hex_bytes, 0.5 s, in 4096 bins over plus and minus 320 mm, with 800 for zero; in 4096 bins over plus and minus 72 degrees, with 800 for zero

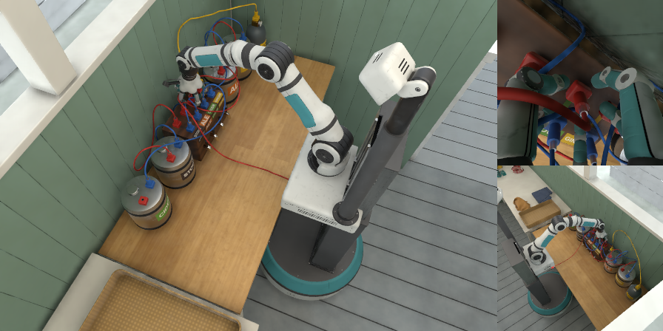R -258 1188 1067, -10 99 11, 62 -3 78, 56, tips 0 -35 146, 35 -11 146, 22 29 147, -21 30 147, -35 -11 146. Base. Camera 1395, 0 86 51, 100 0 0

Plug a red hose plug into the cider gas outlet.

8578125C0800800800A27800800800800800800800800800800800800800800800800800800
